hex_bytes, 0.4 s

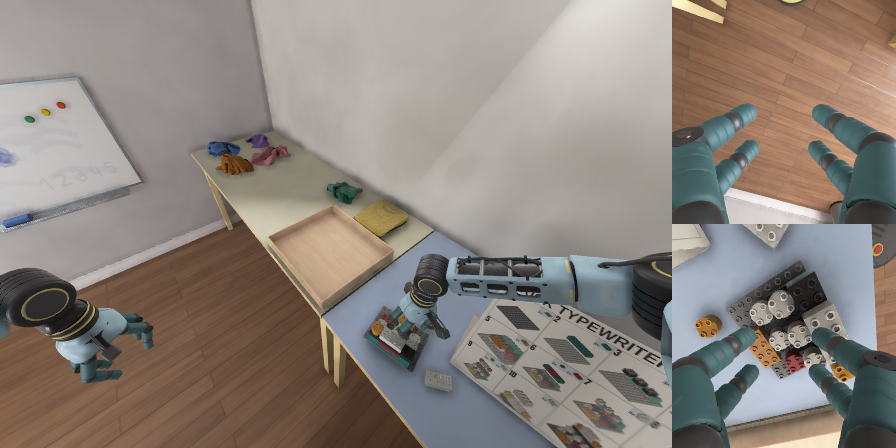R 200 624 289, 0 100 -1, -93 -1 -38, 45, tips 19 -31 131, 19 31 131, -19 31 132, -19 -31 131. L -428 518 179, 0 100 1, -49 1 -87, 45, tips 18 31 131, 19 -30 131, -19 -31 131, -19 30 131. Base. Camera 740, 0 67 74, 100 0 0

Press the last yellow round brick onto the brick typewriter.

7966AC8AD8157EFB6E97A800800800800800800800800800800800800800800800800800800989800800800800800800800800800800800800800800800
